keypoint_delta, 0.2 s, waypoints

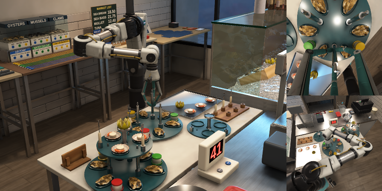R 33 716 1732, 0 100 0, -76 0 65, 8, tips 0 -10 198, 9 6 199, -10 6 199. Base. Camera 820, -1 36 93, 100 2 0

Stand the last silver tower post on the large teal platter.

R500504500493500505506499494t500511496i482492492m519491492 B500500500
